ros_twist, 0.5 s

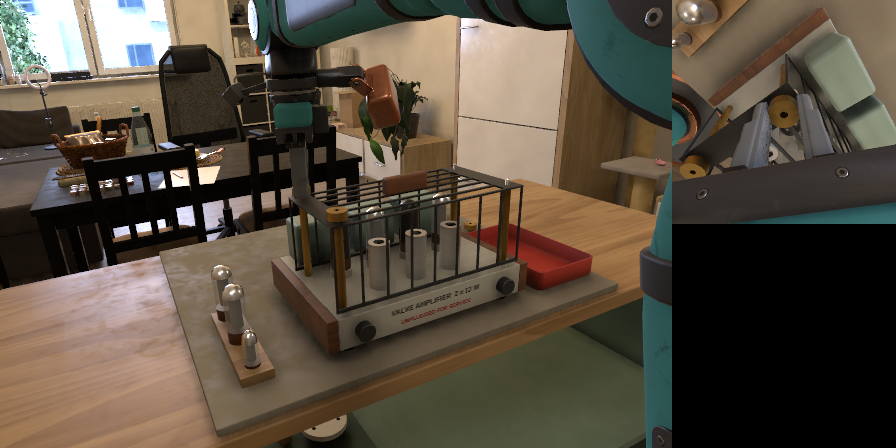R 642 -267 214, 0 1 -100, 70 -71 0, 25. Camera 146 177 399, 65 -67 -35, -73 -68 -6

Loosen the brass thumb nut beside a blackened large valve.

twist: {linear: {x: 0.000, y: 0.000, z: 0.001}, angular: {x: -0.01, y: -0.01, z: 2.09}}
gripper: {position: 0.012}
